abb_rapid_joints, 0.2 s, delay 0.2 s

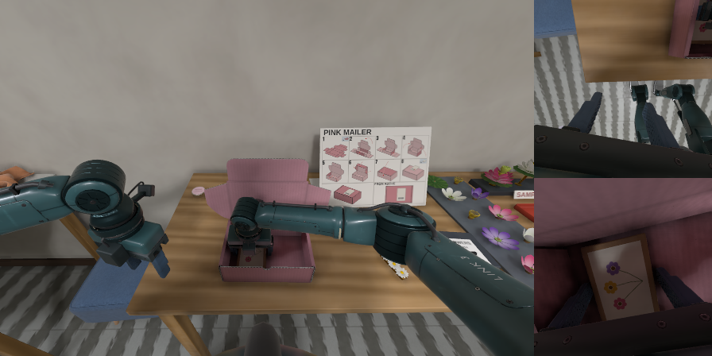R joints 67 6 -92 78 58 -80 77, 473 38 18, 19 -1 -98, -2 -100 1, 94. L joints 79 64 -81 130 86 -93 50, 340 236 171, -1 0 -100, -27 -96 0, 60. Torso joints 417. Base. Camera 116 -1 560, 80 -1 -60, -2 -100 0
T_ROB_R: MoveAbsJ [67.3,5.8,-91.6,78.3,57.8,-79.7,77.5], vmax, fine, tool0;
T_ROB_R: g_MoveTo 94.0;
T_ROB_L: MoveAbsJ [79.1,64.5,-80.6,130.4,86.4,-92.8,50.1], vmax, fine, tool0;
T_ROB_L: g_MoveTo 60.2;
Set_torso [417.0];
Set_base [0.0,0.0,0.0];

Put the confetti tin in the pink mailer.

T_ROB_R: MoveAbsJ [75.0,9.0,-86.3,87.4,64.4,-88.9,79.3], vmax, fine, tool0;
T_ROB_L: MoveAbsJ [79.2,64.4,-80.6,130.5,86.6,-92.9,50.1], vmax, fine, tool0;
